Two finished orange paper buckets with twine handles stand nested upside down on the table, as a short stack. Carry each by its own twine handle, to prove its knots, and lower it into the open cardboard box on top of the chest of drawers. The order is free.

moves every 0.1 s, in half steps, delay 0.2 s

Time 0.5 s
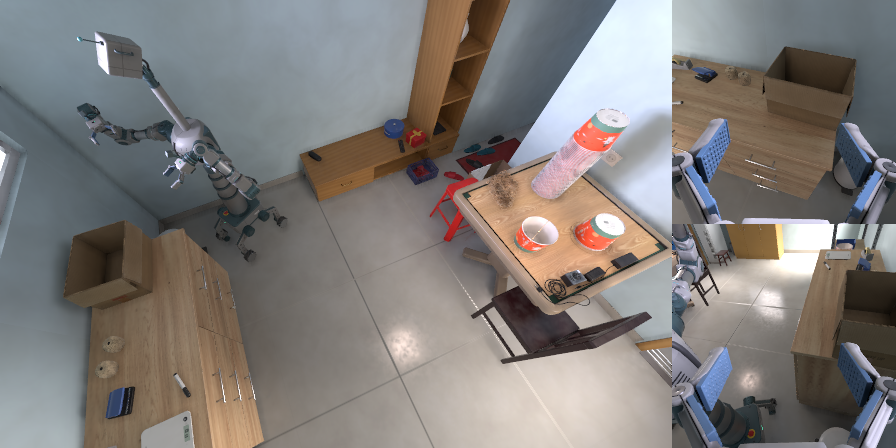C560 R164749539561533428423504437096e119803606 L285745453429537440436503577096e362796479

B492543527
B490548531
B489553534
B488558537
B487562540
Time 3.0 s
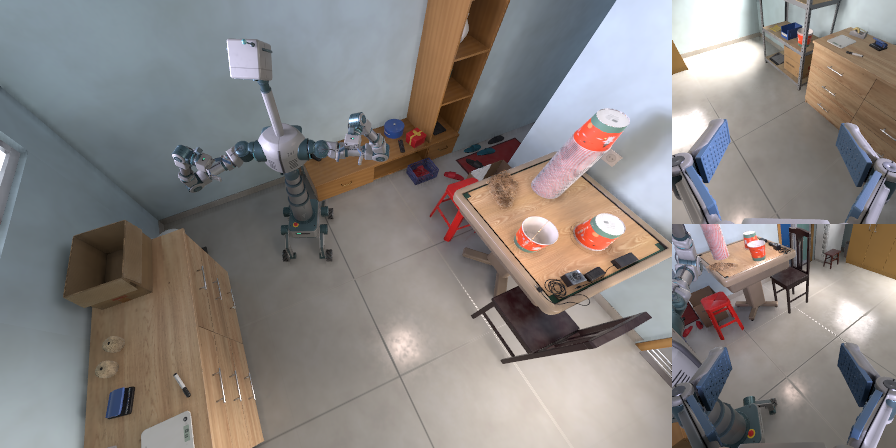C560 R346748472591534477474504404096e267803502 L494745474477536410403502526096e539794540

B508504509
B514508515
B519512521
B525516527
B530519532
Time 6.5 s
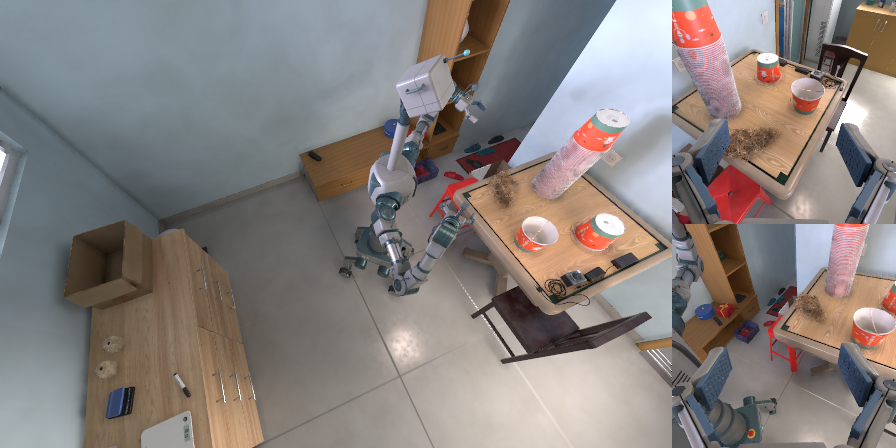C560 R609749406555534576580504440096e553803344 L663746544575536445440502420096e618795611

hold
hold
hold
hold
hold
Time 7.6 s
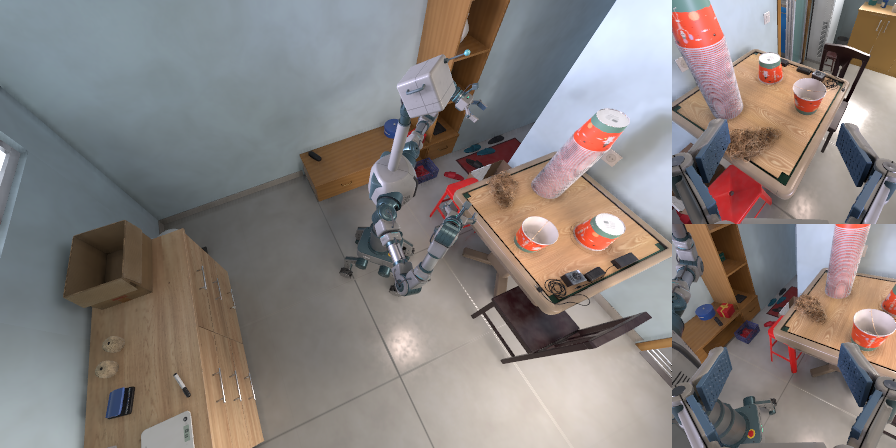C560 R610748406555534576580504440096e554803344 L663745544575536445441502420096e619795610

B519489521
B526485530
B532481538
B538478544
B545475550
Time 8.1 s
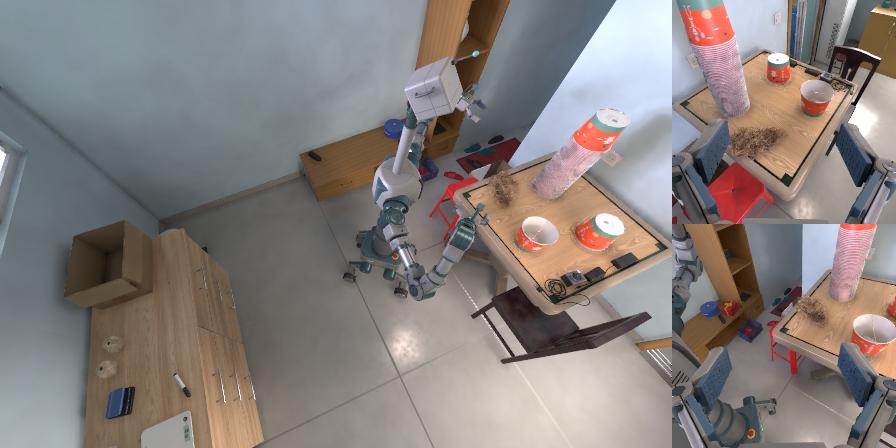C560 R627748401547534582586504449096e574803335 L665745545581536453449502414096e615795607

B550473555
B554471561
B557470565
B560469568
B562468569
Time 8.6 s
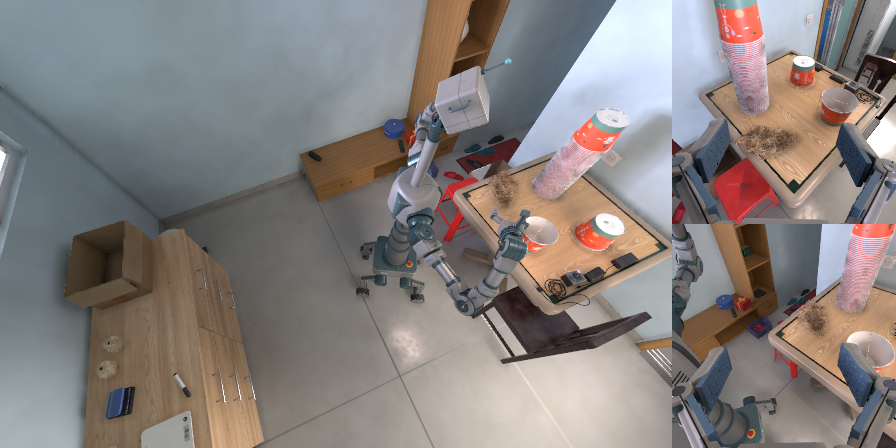C560 R661749396530534589594504467096e627803322 L670745544588536470467502406096e609795595

B563467571
B564466572
B563466571
B561467569
B560469567
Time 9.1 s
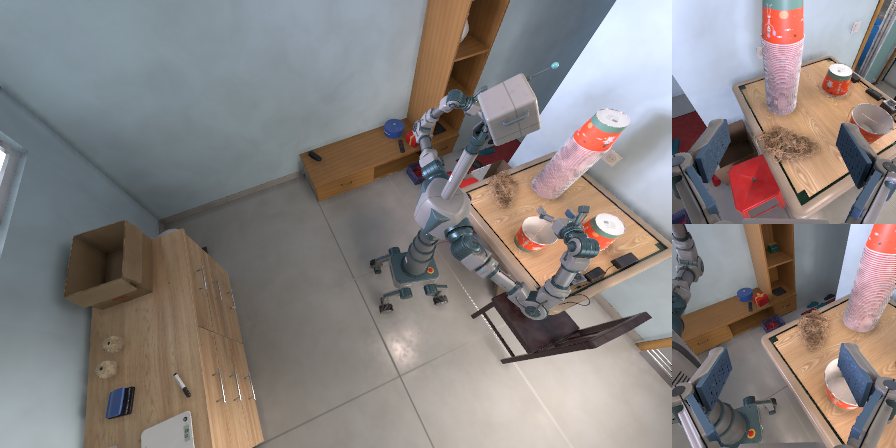C560 R707749401506534594600504493096e693803320 L677745547593536494493502400096e604796580

B556471563
B552472559
B547474553
B542477548
B536480541
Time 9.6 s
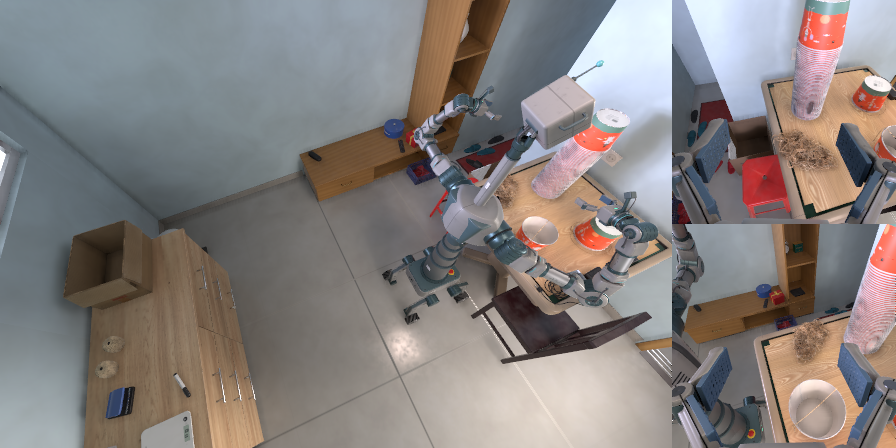C560 R744749416484534593599504516096e749803334 L682745551592536516516502401096e604796566

B529483533
B523487526
B516491519
B509495510
hold
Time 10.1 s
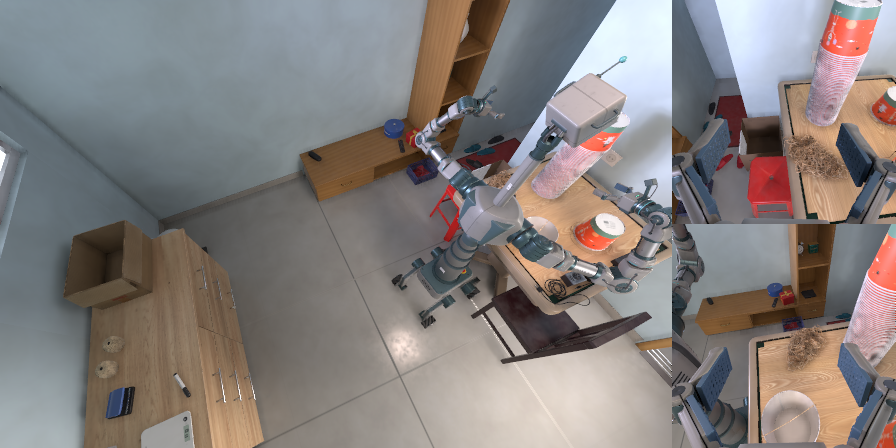C560 R763749427473534590596504528096e776803346 L685745553589537527528502404096e605796559

hold
hold
hold
hold
hold
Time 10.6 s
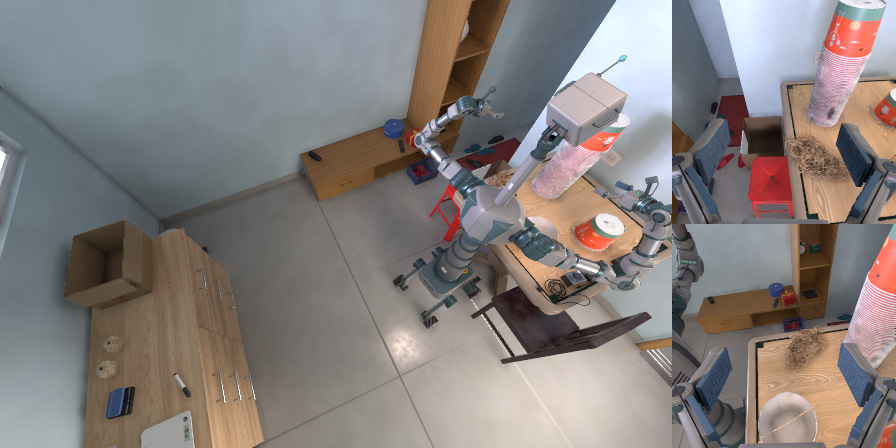C560 R762748427473534590596504528096e777803346 L684745554589536527528502404096e604795559

hold
hold
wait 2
R511504503499500496491
R525514510497500488483
R548530518494500479500
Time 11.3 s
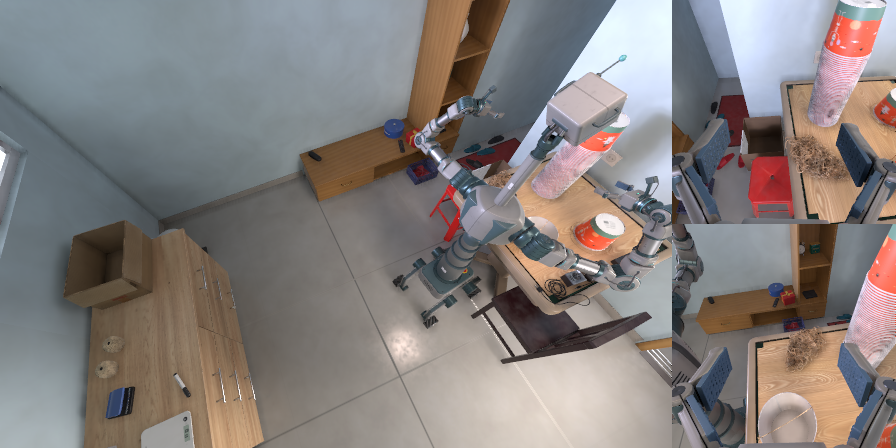C560 R762749427473534590596504527096e778803346 L684745554589536527528502404096e604795559

R569544525490498472475
R589560530487498466500
R597572530483496461468
R597584523481494460500
R595590514476492459490
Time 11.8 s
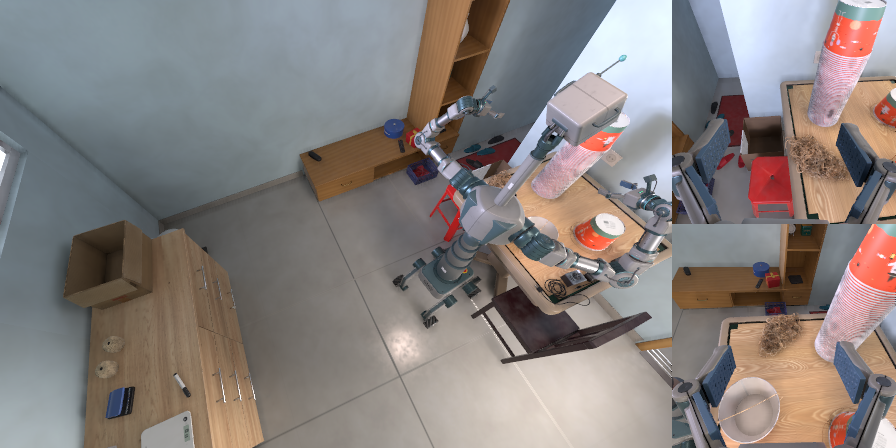C560 R783763435482549585593481531066e779806352 L684745554589536527528502404096e604795559

R592596504473490462500
R590600494471488462491
R585602483470484465500
R580604474468482465491
R574604466464480468500e497498490
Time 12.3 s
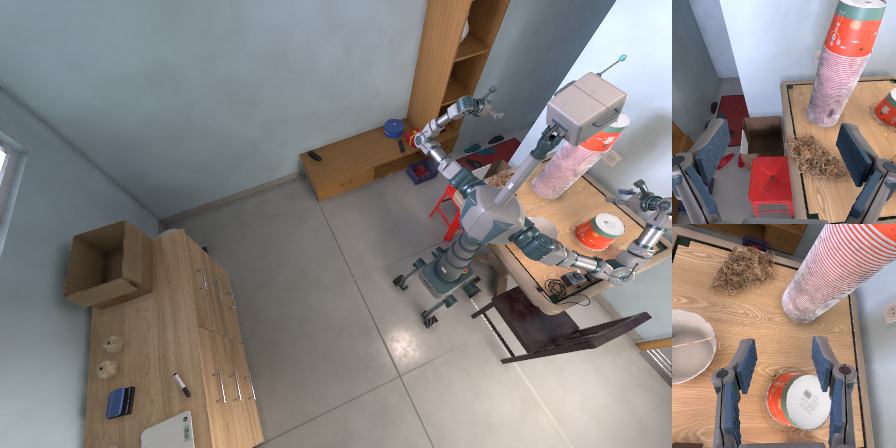C560 R806786436493570571580461546048e780809354 L684745554589536527528502404096e604795559

R569606455464476473492e496494485
R565604441462474475500
R561602434461472477492
R554600425458470482500
R550596416457468485500
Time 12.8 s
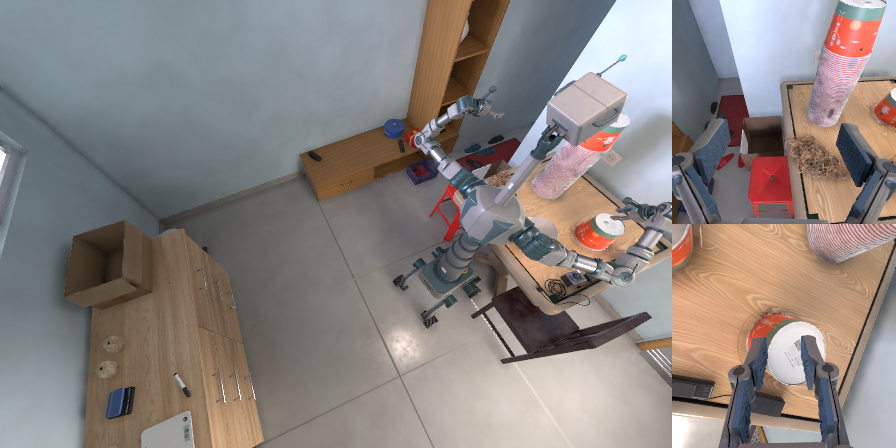C560 R825815426500590544557464574031e779809352 L684745554589536527528502404096e604795559

R542590416460470488500
R532588421465472493500
R523586438472478495500
R515586457479486498500
R506584478485494500500
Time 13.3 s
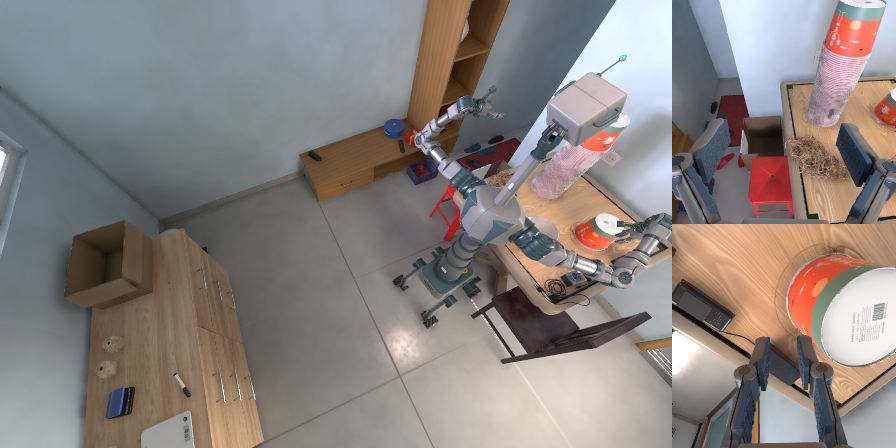C560 R836841405501599511531489595026e777811349 L684745554589536527528502404096e604795559

R500584492492498500500
R497576497496498499500
R498564499496500499500
R498546499
R498528501
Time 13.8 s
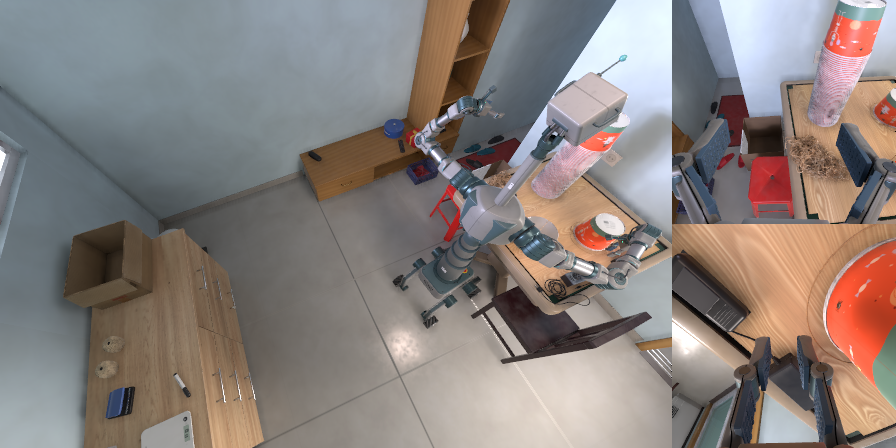C560 R838863401500600501526499597026e776818350 L684745554589536527528502404096e604795559

R499510498
hold
hold
hold
hold
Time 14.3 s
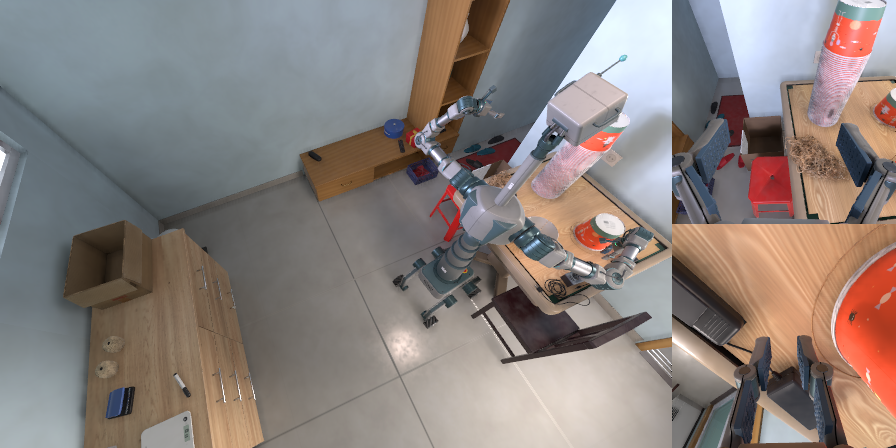C560 R838869401500600500526500596026e776819350 L684745554589536527528502404096e604795559

hold
R498496499
R498494499
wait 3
R500504506
R502514514
R503524526
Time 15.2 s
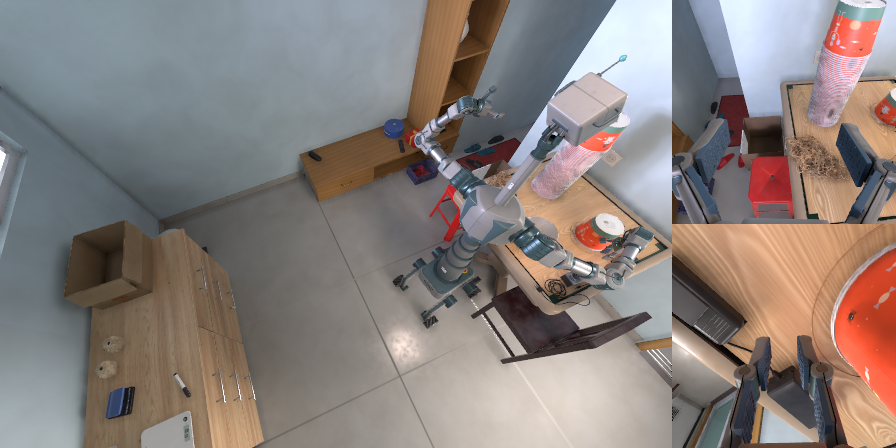C560 R838869402500600500526500596026e776819351 L684745553589536527528502404096e604795559

R504530532498498501500
R503532526
R502530514500500500500
R499524504
R498516501
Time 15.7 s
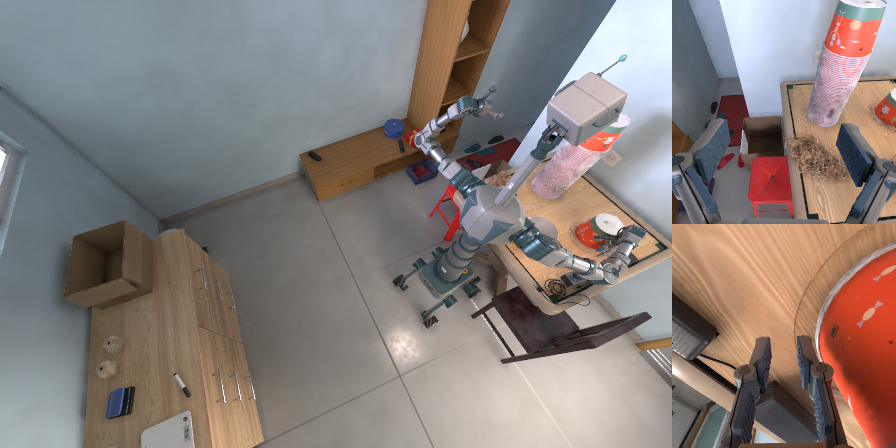C560 R839878408499600499526501597026e777822358 L684745554589536527528502404096e604795559

R498508499
hold
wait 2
R499500498
R500504500
R501506502
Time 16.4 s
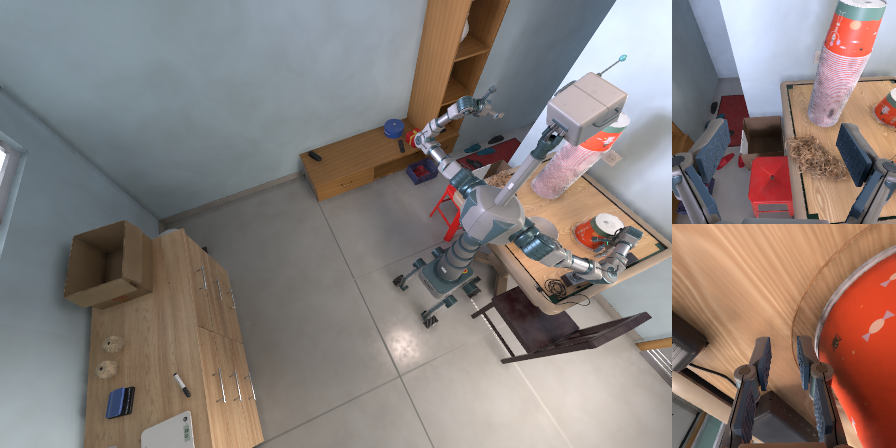C560 R839880409500600500526501597026e777823358 L684745554589536527528502404096e604795559

R501508502
R501508502
R498508501501500498500
R500506500
R499506498
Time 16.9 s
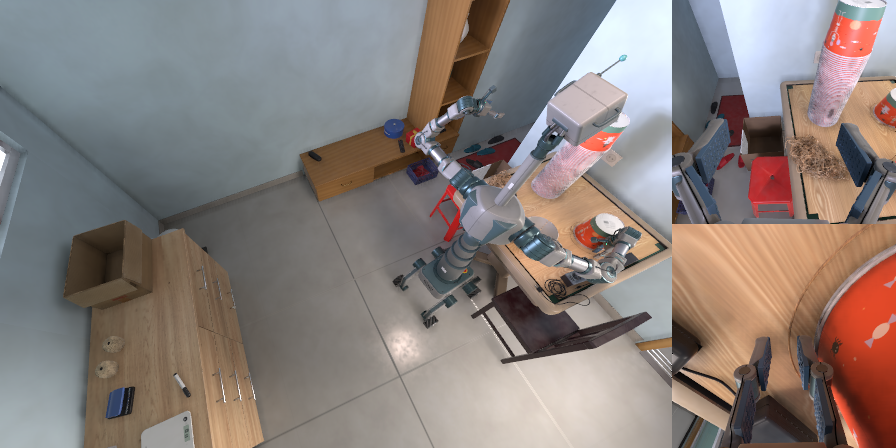C560 R839883409500600500526500597026e777824360 L684745554589536527528502404096e604795559

R500504500
R499506498
R499498498
hold
hold
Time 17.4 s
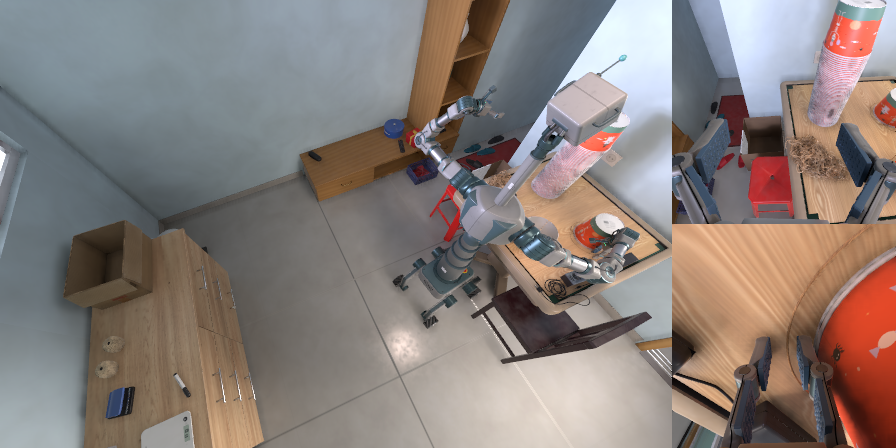C560 R840884410501600500526500597025e777825360 L684745554589536527528502404096e604795559

hold
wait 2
R499500498
R499504498500500500475
hold
hold
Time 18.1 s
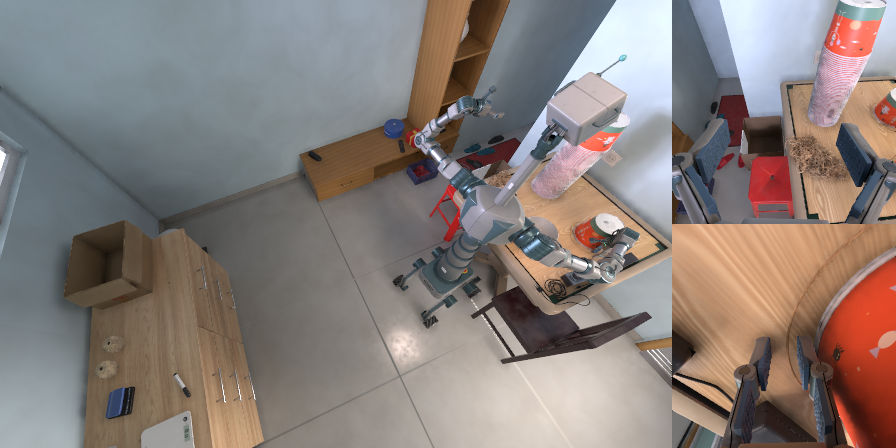C560 R840884410501600500526499597019e777825360 L684745554589536527528502404096e604795559

hold
hold
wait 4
R498490499
R499476502502500499500
R502452506504500499500
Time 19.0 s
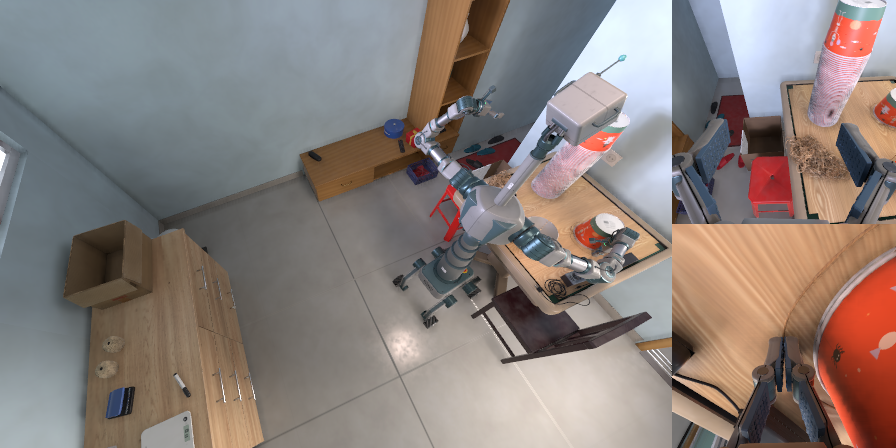C560 R839884410500600500526500597000e777825360 L684745554589536527528502404096e604795559

R503432510506500500500
R501422510508500500500
R503422512510500497500
R503426512514500496500
R504428514515500496500
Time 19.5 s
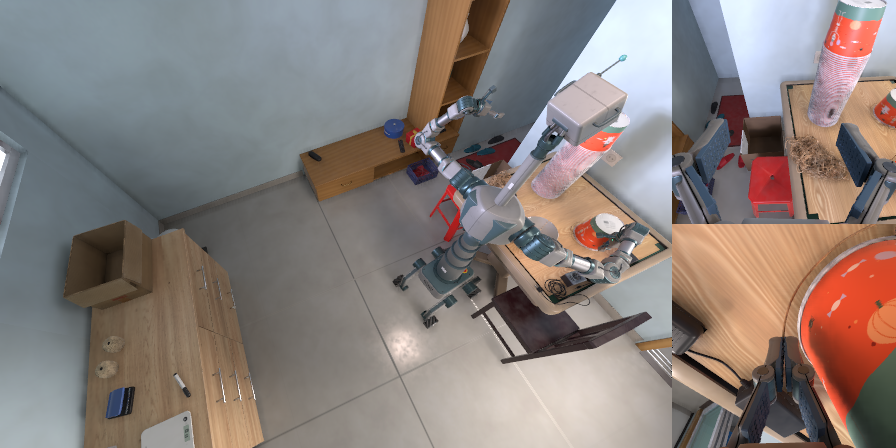C560 R840866413502600507526492596000e778819358 L684745554589536527528502404096e604795559

R502432514516500498500
R504432514516500498500
R504438515514500496500
R505440519514500496500
R504444522512500497500
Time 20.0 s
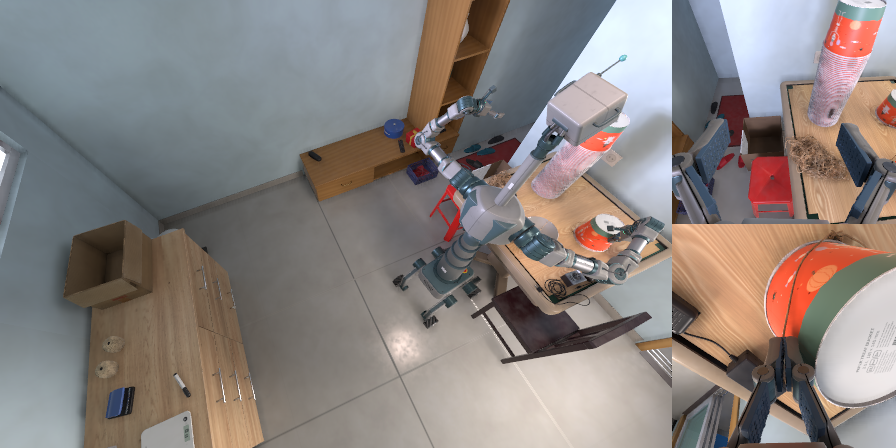C560 R842850416505598520525480595000e779814355 L684745554589536527528502404096e604795559

R504448524512500497500
R505454526510500497500
R507456525510500497500
R507458525510500497500
R505460528508500498500
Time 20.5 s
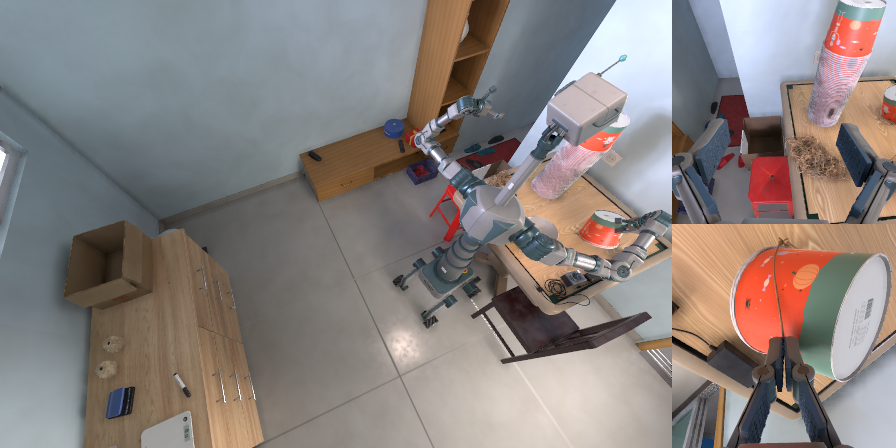C560 R844836424508595530525469592000e781810358 L684745554589536527528502404096e604795559

R506464529506500498500
R506468531506500498500
R507468533
R508468531504502499500
R508466529
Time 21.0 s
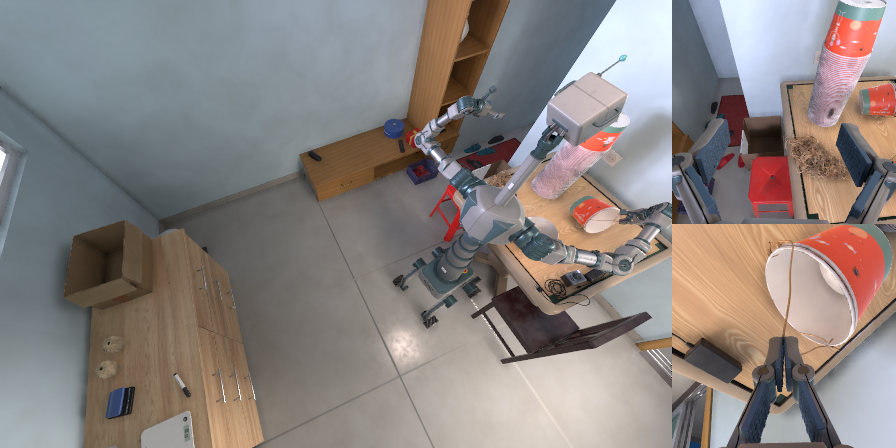C560 R846828432509593535524464590000e783806366 L684745554589536527528502404096e604795559

R505466528
R504464524498500499500
R501464520496500499500
R491466513494500500500
R483474505
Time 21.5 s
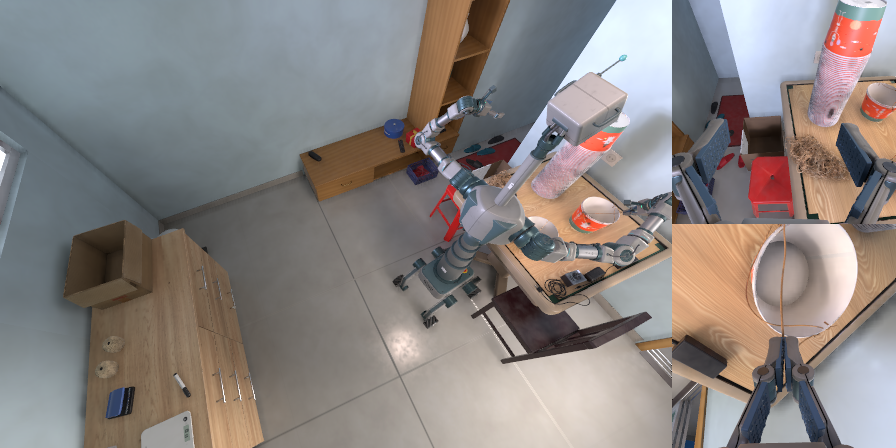C560 R847820439509594534525465590000e785800375 L684745554589536527528502404096e604795559

R473482501496500501500
R466486497496500501500
R464488495494500502500
R464488495
R464488495497500503500
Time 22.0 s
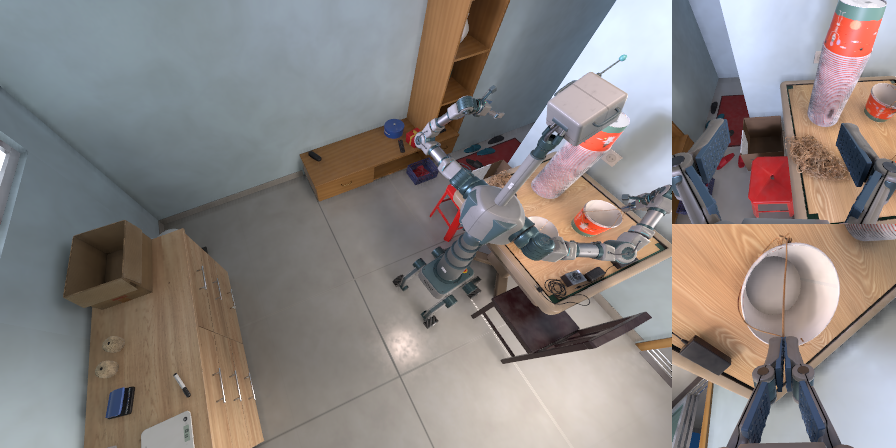C560 R839815440509595529525470592000e785799374 L684745554589536527528502404096e604795559

R465488495495500503500e500490492
R467490494495498503500e498484486
R470496496494498502500e498484486
R477508498492496502500e502488499
R487522497488494503500e501502510
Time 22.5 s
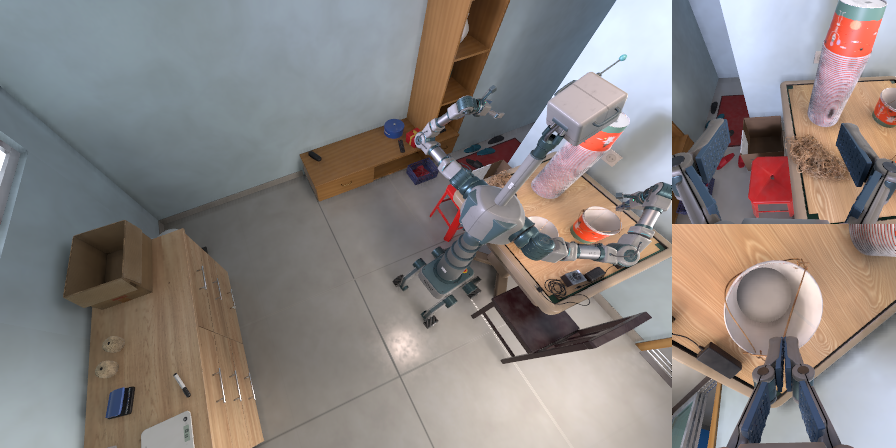C560 R831814440507597524525475594000e784797370 L684745554589536527528502404096e605796559

R493532498486492504500e503504520
R498534499486492504500e500502516
R499528498490494503500e501494510
R499518498494496502500e503490510
hold
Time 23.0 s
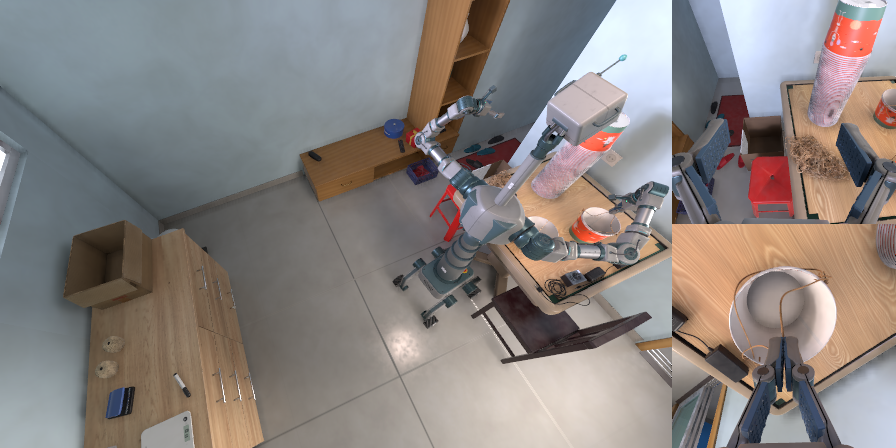C560 R830822440503599514519486597000e785797372 L684745554589536527528502404096e605795559

hold
hold
hold
hold
hold
